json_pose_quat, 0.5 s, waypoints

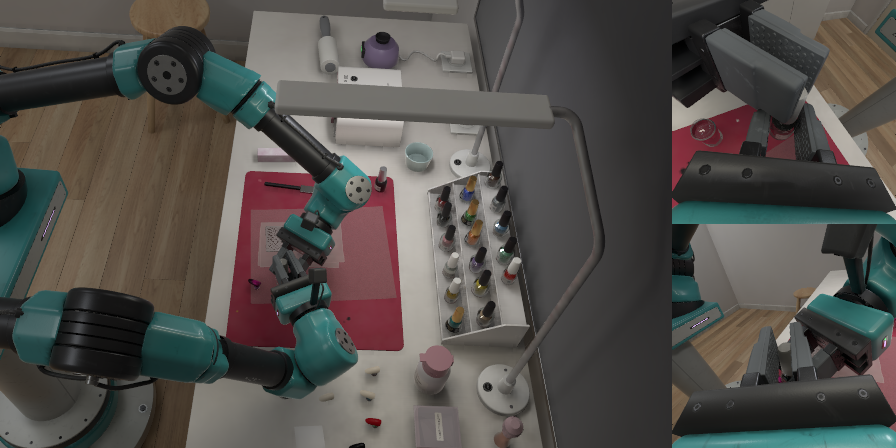R 667 -13 169, -49 87 6, 87 49 1, 16. L 666 -3 119, -47 -80 -38, -87 50 1, 27. Camera 742 -639 1136, 1 60 -80, 100 6 6
{"right": {"position": [0.667, -0.013, 0.169], "rotation": [0.627, -0.345, -0.592, -0.371], "gripper": 0.016}, "left": {"position": [0.666, -0.003, 0.119], "rotation": [0.484, 0.416, -0.719, 0.276], "gripper": 0.027}}

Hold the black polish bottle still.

{"right": {"gripper": 0.000}, "left": {"gripper": 0.000}}
